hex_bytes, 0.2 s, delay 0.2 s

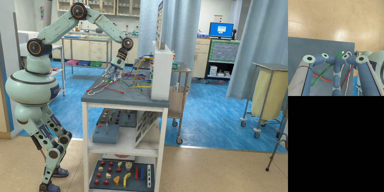R -186 369 1320, -36 86 -37, -88 -18 44, 2, tips 0 -10 133, 5 3 129, -8 7 133. Base. Camera 1336, 2 33 94, 100 -7 0

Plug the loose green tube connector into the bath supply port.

7817F07B673978EA74FFF8008008007F77F27F3800800800800800800
